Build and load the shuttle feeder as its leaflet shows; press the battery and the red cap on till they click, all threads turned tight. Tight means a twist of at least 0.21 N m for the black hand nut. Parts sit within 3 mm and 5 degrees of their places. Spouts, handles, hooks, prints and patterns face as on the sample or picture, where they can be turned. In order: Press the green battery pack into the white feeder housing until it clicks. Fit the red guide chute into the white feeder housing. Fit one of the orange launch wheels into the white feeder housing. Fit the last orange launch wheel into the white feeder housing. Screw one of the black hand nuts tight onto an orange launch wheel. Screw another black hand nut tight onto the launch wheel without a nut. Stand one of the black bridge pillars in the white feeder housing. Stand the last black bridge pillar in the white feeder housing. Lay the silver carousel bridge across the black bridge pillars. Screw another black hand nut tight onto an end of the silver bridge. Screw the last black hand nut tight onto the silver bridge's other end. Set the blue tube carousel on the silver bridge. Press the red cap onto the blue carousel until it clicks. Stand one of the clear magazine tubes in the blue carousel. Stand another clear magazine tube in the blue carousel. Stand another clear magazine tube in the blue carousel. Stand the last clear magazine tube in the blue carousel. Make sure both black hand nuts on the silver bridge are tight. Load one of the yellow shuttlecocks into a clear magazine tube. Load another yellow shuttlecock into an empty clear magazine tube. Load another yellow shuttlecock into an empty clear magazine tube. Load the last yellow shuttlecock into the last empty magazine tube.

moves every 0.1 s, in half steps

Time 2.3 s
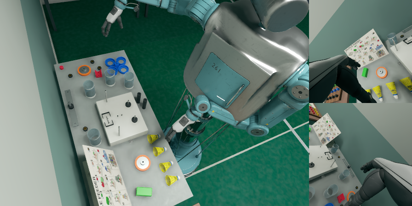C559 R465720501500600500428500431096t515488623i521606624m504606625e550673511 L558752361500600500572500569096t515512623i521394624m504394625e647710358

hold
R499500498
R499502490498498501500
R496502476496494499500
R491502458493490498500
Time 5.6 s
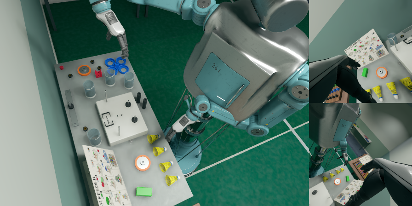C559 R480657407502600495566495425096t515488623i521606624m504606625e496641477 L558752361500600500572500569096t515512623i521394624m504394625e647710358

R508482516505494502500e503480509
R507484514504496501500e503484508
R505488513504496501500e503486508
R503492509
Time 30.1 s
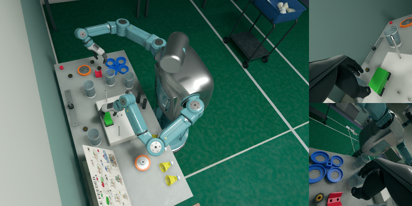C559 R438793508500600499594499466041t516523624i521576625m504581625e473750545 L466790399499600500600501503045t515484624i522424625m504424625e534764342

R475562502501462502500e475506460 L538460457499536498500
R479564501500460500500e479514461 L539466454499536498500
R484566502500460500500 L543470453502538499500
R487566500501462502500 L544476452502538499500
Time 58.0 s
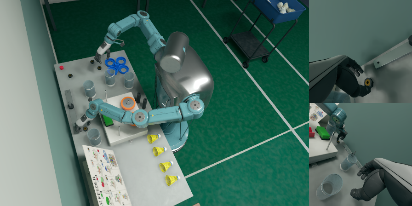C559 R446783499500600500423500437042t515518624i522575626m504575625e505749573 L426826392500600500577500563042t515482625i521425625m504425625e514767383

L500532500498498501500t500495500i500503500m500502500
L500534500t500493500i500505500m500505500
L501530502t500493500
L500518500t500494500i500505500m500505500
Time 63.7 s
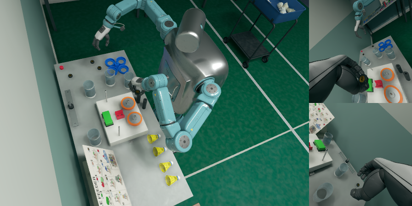C559 R446751499500600500423500436042t515518624i522575626m504575625e507713573 L506736408500600500581500442025t516472625i521432626m504433625e554721335

L500516500
L500536500
L502562499
L502584499
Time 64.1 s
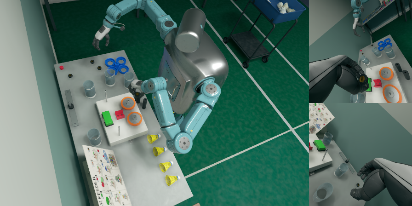C559 R446751499500600500423500436042t515518624i522575626m504575625e507713573 L506744408500600499581500442025t516472625i521432626m504433625e556726335

L500596500
L502600499
L502602499
L502602499
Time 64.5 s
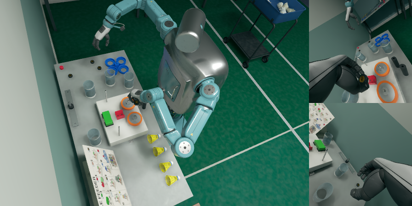C559 R446751499500600500423500436042t515518624i522575626m504575625e507713573 L506766408500600500581500442025t516472625i521432626m504433625e563738335

L500602500t500490497i500507498
L500600500t500488497i500508498
L502598499t500487497i500509498m500504499
L502590499
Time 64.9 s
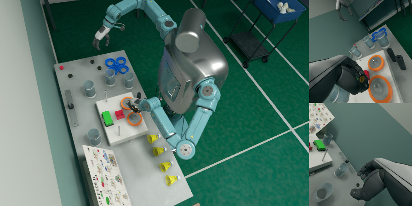C559 R446751499500600500423500436042t515518624i522575626m504575625e507713573 L506785408500600500581500442024t516472624i521433625m504433625e570749336

L500570500
L501548502
L500524500t501490497i499507498
L500508500502500499500t501492498i499506498m500503499
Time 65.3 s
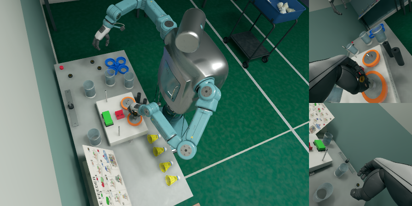C559 R446751499500600500423500436042t515518624i522575626m504575625e507713573 L506799408500600500581500442024t516472625i522433626m504433625e573753338

hold
hold
hold
L502502499499500503500
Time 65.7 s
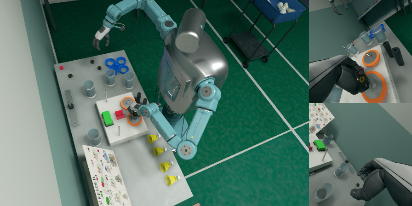C559 R446751499500600500423500436042t515518624i522575626m504575625e507713573 L506799408500600500581500442025t516472625i521433625m504433625e573753338

L501508497
L501510497
L502512499
L501512502
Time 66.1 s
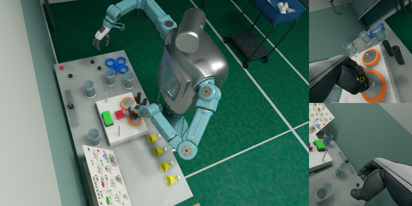C559 R446751499500600500423500436042t515518624i522575626m504575625e507713573 L507801407499600500581501442025t516472625i521433625m504433625e574754338

L500512500
L500512500
L500510500e499498498
L500510500
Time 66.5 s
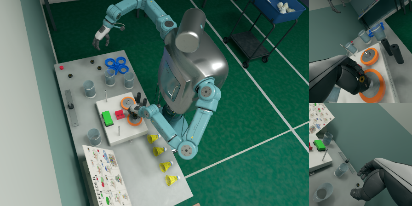C559 R446751499500600500423500436042t515518624i522575626m504575625e507713573 L507803408499600500581501442025t516472625i521433625m504433625e574755338

L500510500
L500508500
Lt500491498
L502502499t500489497i500507498
Lt500488496i500508498m501504498
Lt500490498i500506499m501503499
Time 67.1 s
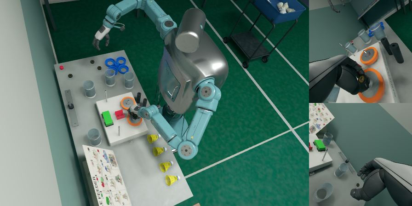C559 R446751499500600500423500436042t515518624i522575626m504575625e507713573 L507805408499600500581501442024t516472624i522433625m504433625e574755339

L497500499t500497500i499502500m500501500
L494498500501500497500t500501500i499499500m499500500
L489498504t500502500i500499500m500499500
L484500504t500502500i500498500m500498500
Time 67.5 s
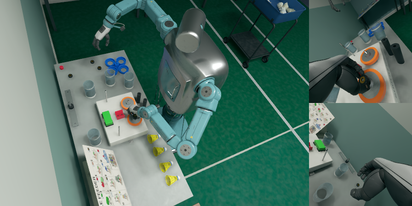C559 R446751499500600500423500436042t515518624i522575626m504575625e507713573 L505805408500600500581500442030t517477625i521432625m504432625e573755339

L478500497t499501500i500497500m500497500
L469500492t499503499i500494500m500494500
L460498500t498501499
L458498513i500497500
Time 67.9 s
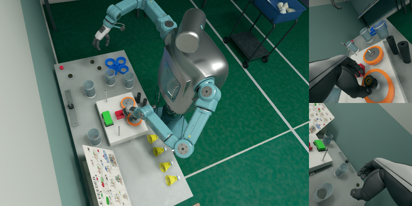C559 R446751499500600500423500436042t515518624i522575626m504575625e507713573 L499805407500600500581500442045t515486625i521426625m504426625e569755340

L468498529t498495499
L483498542t501493499
L507498544t504493499
L528498537t507494500
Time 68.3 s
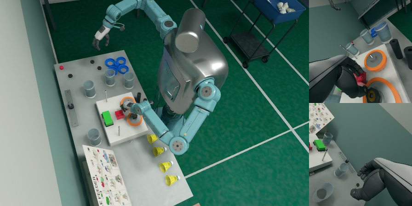C559 R446751499500600500423500436042t515518624i522575626m504575625e507713573 L497804414500600500581500441035t510476623i521426625m504426625e564757345

L543502519t508499500
L545504496t507505501
L533504473t504508502
L517504458t501510502
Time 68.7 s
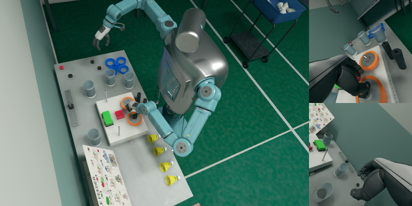C559 R446751499500600500423500436042t515518624i522575626m504575625e507713573 L504804413500600501581500442034t522475623i521426625m504426625e569758343

L493502456t497510502
L473502465t494508501
L459500485t492503500
L456498507t492498500
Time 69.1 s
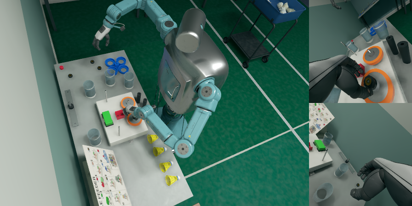C559 R446751499500600500423500436042t515518624i522575626m504575625e507713573 L500805407501600500581500442048t518489625i521426625m504426625e570755340

L467496527t495494499
L483498540t498491500e468506522
L507498542t502490500
L526498537t507491500
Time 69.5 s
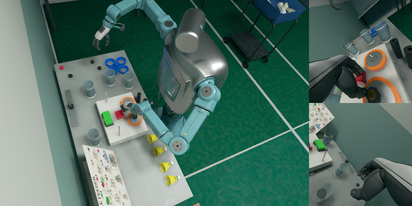C559 R446751499500600500423500436042t515518624i522575626m504575625e507713573 L497805414500600500581500442037t506478623i521426625m504426625e564756344

L542502521t511496500
L546504498t511503501
L537504474t508508502
L517504458t503510502
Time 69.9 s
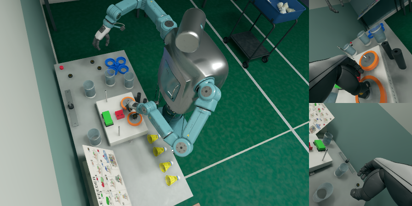C559 R446751499500600500423500436042t515518624i522575626m504575625e507713573 L504805413500600500581500442033t521474624i521426625m504426625e569757342

L493502456t498511502
L473502465t494509501
L458500483t492505500
L455498505t492499499
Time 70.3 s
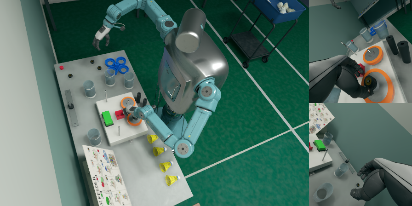C559 R446751499500600500423500436042t515518624i522575626m504575625e507713573 L499805407501600500581500442049t517490625i521426625m504426625e569755340

L467498527t494494499
L483498542t497491499
L505498545t501490500
L527498539t506490500
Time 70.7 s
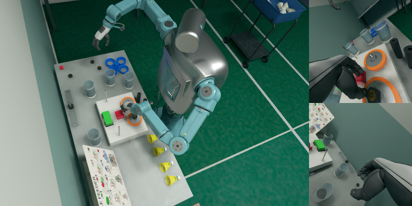C559 R446751499500600500423500436042t515518624i522575626m504575625e507713573 L496805414500600500581500441038t506478623i521426625m504426625e564757345

L543500521t510495501
L547502496t511502501
L535504473t508507502
L517504458t503511502
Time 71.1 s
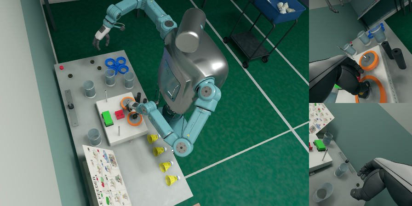C559 R446751499500600500423500436042t515518624i522575626m504575625e507713573 L504805413500600501581500442032t522473623i521426625m504426625e569758343

L493504456t498512502
L472502463t494510501
L458500483t492505500
L456498507t492499499
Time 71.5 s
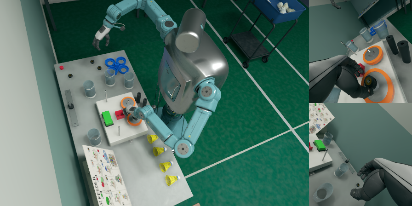C559 R446751499500600500423500436042t515518624i522575626m504575625e507713573 L499806407501600500581500442049t517490625i521426625m504426625e570755340

L467498527t494495499e462502520
L483498540t497491499
R500500500 L505498545t501490500
L527498539t506490500
